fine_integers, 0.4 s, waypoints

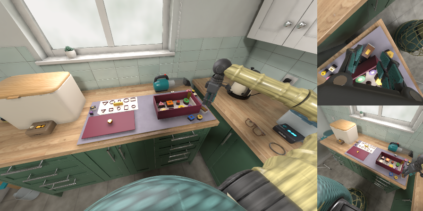R 531 -534 121, 0 0 -100, -50 87 0, 51. Base. Head -20 42. Camera 129 -28 582, 69 -26 -67, -35 -94 0
53129,-53386,12118,8083,-30308,22,5056,0,0,0,-3542,7361

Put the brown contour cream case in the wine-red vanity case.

53161,-53989,11826,8082,-30327,-42,5056,0,5,1,-3540,7361
